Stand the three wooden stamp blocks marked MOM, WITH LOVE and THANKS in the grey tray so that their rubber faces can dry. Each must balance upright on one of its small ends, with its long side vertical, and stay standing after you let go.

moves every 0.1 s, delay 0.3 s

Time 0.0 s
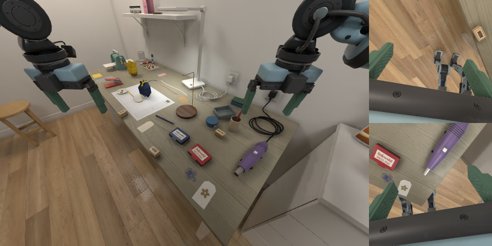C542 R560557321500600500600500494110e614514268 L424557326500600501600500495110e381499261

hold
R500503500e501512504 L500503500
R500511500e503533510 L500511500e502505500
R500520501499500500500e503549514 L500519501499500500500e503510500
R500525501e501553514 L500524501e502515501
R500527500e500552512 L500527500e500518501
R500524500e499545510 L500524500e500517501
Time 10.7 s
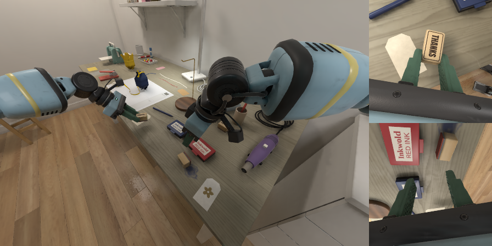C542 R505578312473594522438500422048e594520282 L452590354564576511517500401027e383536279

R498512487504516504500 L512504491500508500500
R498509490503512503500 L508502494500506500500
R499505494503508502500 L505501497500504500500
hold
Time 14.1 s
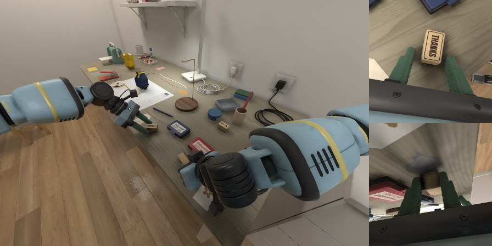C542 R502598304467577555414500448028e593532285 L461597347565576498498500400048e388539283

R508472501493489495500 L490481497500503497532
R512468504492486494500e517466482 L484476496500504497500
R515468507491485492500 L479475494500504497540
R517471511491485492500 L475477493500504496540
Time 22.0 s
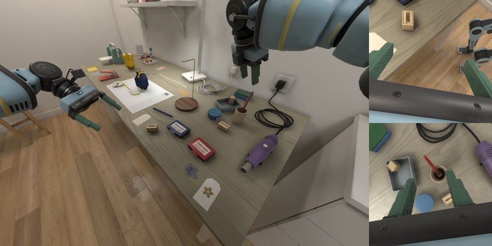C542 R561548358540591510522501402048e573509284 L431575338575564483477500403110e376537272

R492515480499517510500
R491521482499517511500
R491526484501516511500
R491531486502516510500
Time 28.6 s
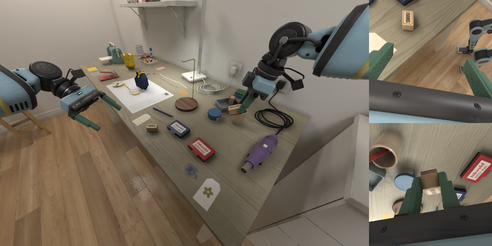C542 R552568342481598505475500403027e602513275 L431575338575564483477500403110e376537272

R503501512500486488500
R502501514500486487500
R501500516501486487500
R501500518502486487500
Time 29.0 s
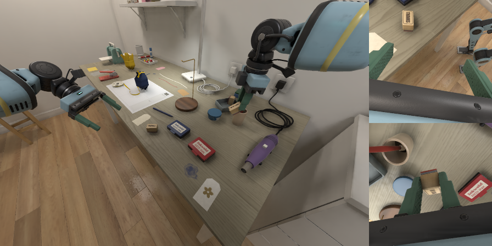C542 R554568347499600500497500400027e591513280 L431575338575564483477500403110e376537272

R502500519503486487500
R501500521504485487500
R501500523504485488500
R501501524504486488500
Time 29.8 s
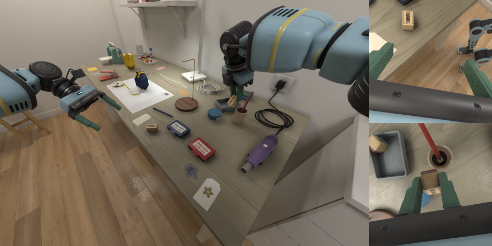C542 R555568364534593514540499408027e569517287 L431575338575564483477500403110e376537272

R499511532508486490500
R499511532508485491500
R499511531509485491500
R498510529510485491500
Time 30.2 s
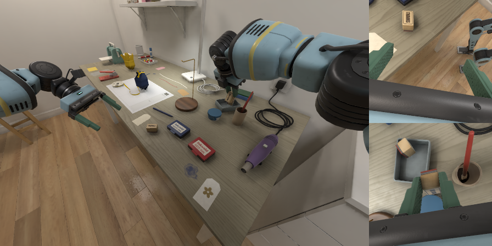C542 R555571377544584532559500419027e561523289 L431575338575564483477500403110e376537272

R498508525510486492500
R498506518508489494500
R499503512505493497500e506506500
R500501506503497499500
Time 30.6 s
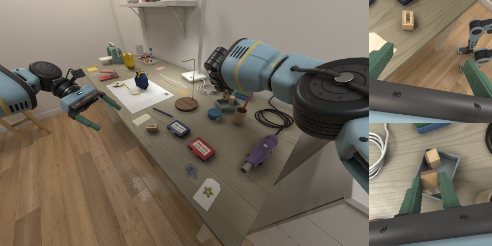C542 R554576390546572552575500434027e558529290 L431575338575564483477500403110e376537272

R500501502501499500500
hold
hold
R500503500
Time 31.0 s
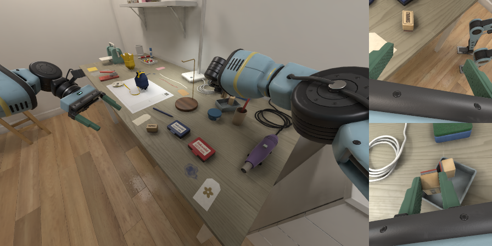C542 R554577394544566561581500441027e560530291 L431575338575564483477500403110e376537272

R500507499
R500514499500500499500
R500519500
R499521500
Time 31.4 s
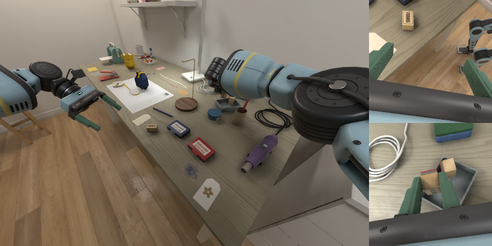C542 R554578394544566561581500441027e560531291 L431575338575564483477500403110e376537272

R500519500e502514501
R500515500e503513500
R501513500
R500508500
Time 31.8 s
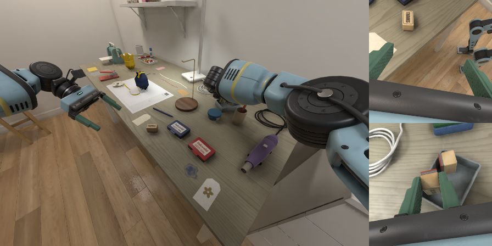C542 R553586394544566561581499441027e560536291 L431575338575564483477500403110e376537272

R499505500
hold
hold
R499502500500500501510
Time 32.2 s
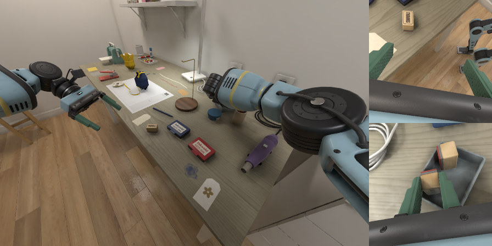C542 R554590394545566561581500441027e560539292 L431575338575564483477500403110e376537272

R499501500
hold
hold
hold
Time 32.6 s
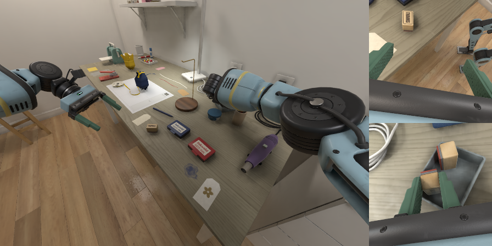C542 R553590394544566561581500441035e560539292 L431575338575564483477500403110e376537272

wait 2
R500497500
R500493500
R500488498499501500500
R499485496497502502511
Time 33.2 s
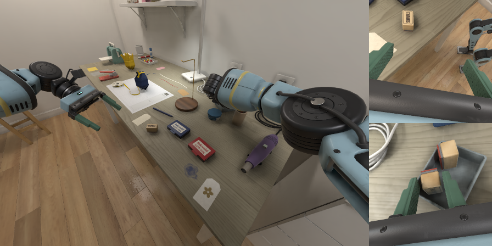C542 R553590394544566561581500441037e560539292 L431575338575564483477500403110e376537272

R496485490494505505500
R492486483490508508500
R486488476488509509500
R481491471488510510500
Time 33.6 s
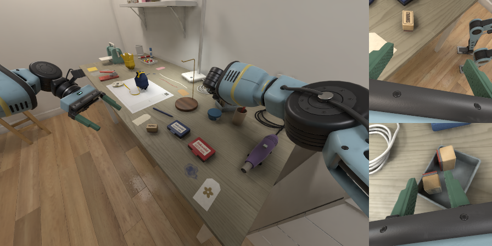C542 R553584392544570556578500438048e560535291 L431575338575564483477500403110e376537272

R475495467489510511500
R470497465489511512500
R467499465489511512500
R464500466489510512500
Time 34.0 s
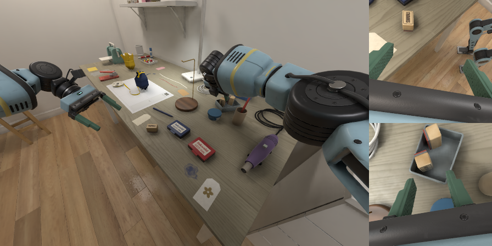C542 R544580380539584537569500428048e558530291 L431575338575564483477500403110e376537272

R463500467490510513500
R463500470491510514500
R463501473491511514500
R461502474491511514500
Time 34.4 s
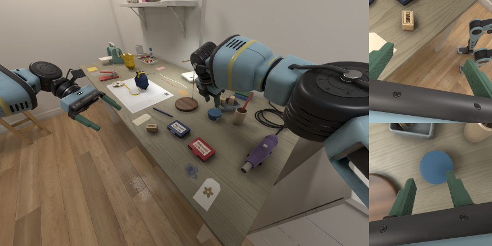C542 R529580365526595518557500418048e556528290 L431575338575564483477500403110e376537272

R460501477492510514500
R460500479493510514500
R459500481493510515500
R458500483494510515500
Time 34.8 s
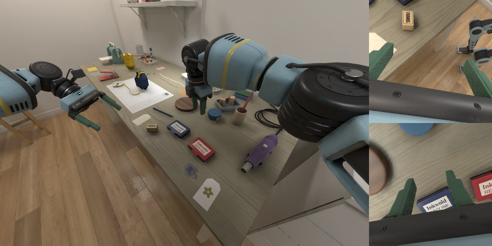C542 R512580354507600503543500410048e554529290 L431575338575564483477500403110e376537272

R458501486495510515500
R458501488495510516500
R459503491496510516500
R462505494497510516500
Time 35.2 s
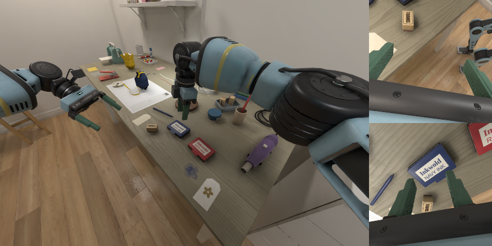C542 R494580347485599495529500404048e551531290 L431575338575564483477500403110e376537272

R467507498497510516500
R474507501498510516500
R482507504498510516500e515513502
R488506506499510516500
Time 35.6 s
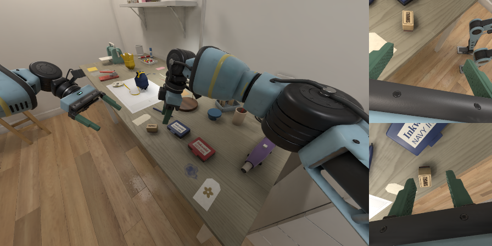C542 R477582344461592494514500401048e551537291 L431575338575564483477500403110e376537272

R494504506500508512500
R498503505500505508500
hold
hold
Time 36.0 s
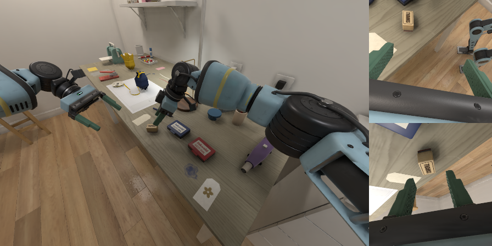C542 R471585346442581500500500400048e558543292 L431575338575564483477500403110e376537272

R500500500500500501500
R500500500
hold
R500501500
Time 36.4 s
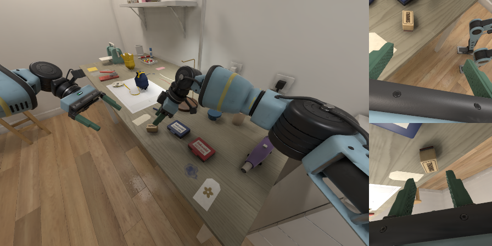C542 R471585347439579501498500400048e559544292 L431575338575564483477500403110e376537272

R498506500500500503500
R496512500500500507500
R496518500501500510500
R496521500501500512500
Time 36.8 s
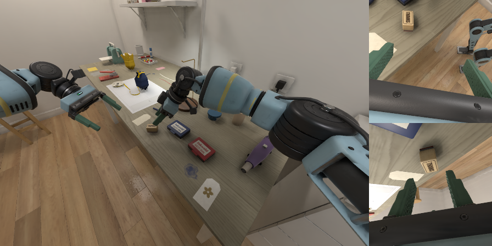C542 R471586347437578501498500400048e560545292 L431575338575564483477500403110e376537272

R496520499500500511500
R498515500500500507500
R499510500
R500506500500500501500
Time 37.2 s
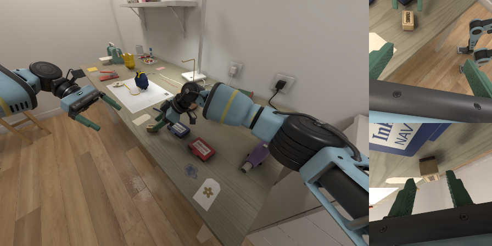C542 R469594347426567501498500400048e563556291 L431575338575564483477500403110e376537272

R500503500
R500501500
hold
hold
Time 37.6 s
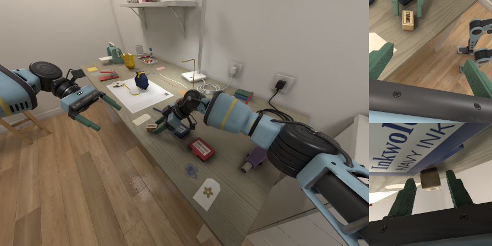C542 R469597347424565501498500400048e564559290 L431575338575564483477500403110e376537272

R500500500500500500460
R500500500500500500460
R500500500500500500460
R500500500500500500472
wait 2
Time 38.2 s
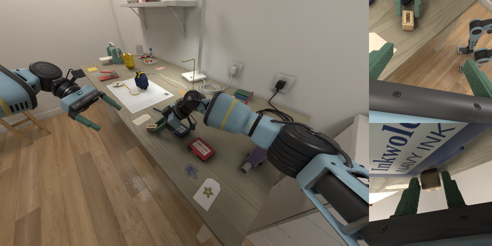C542 R469597347424565501498500400027e564559290 L431575338575564483477500403110e376537272

R500498500
R501495499500499499500
R505489497500497496500
R511482494500495492500
R518476493501492488500
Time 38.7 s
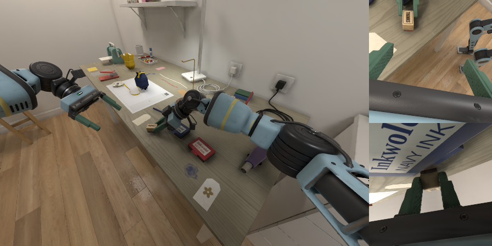C542 R469596346424565501499500400027e564558290 L431575338575564483477500403110e376537272

R524472493501490485500
R530471494501490485500
R536473496502490485500
R540478499503490484500
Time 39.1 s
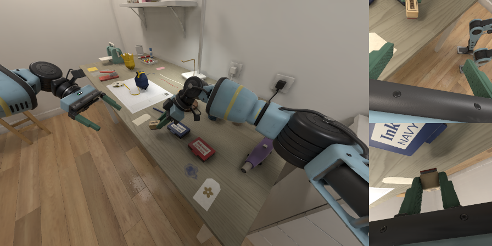C542 R476587344436577494510500400027e565548292 L431575338575564483477500403110e376537272

R540481502503489484500
R540484504503489485500
R539487506504490485500
R539491509505490485500
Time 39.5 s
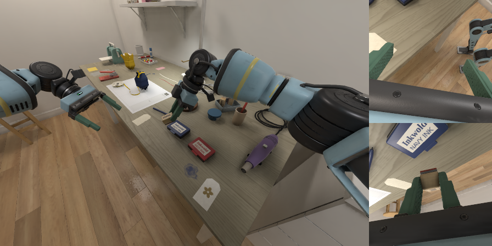C542 R492576343456589489525501403027e567536291 L431575338575564483477500403110e376537272

R538495511506490485500
R538498513506490486500
R538499515507490486500
R537500517507490486500
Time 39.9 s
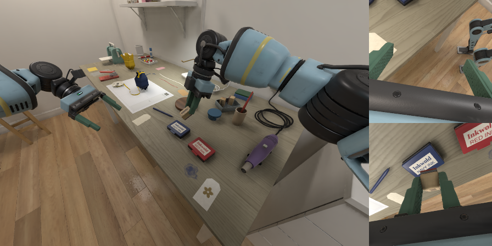C542 R509572346479597491539500408027e567529291 L431575338575564483477500403110e376537272

R535501520508490486500
R534501522509490487500
R534502524509490487500
R534502527509490488500
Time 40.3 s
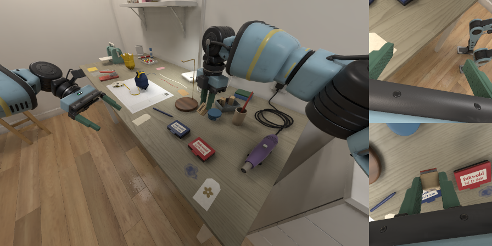C542 R526572354500600500553500415027e568526290 L431575338575564483477500403110e376537272

R533502529510490488500
R531502530511490488500
R529502530511490489500
R524502529511490490500
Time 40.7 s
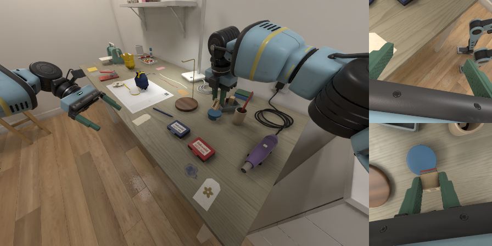C542 R541573365517597515565500424027e568526290 L431575338575564483477500403110e376537272

R518502527512490490500
R511501521510491491500
R506501514508494494500
R503500508505496497500
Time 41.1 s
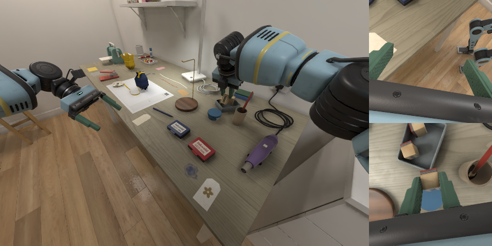C542 R552574378529589534576500435027e569527290 L431575338575564483477500403110e376537272

hold
R500500501
hold
hold
